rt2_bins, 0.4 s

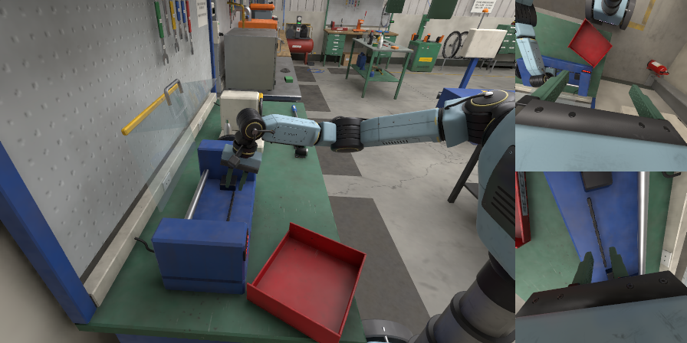R 616 -300 185, 23 1 -97, 97 0 23, 30. L 356 -18 671, 0 0 -100, 0 100 0, 110. Camera 519 355 673, 3 -83 -55, -100 -6 2

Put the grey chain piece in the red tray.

0 136 129 85 126 137 128 186 128 128 128 128 128 128 0
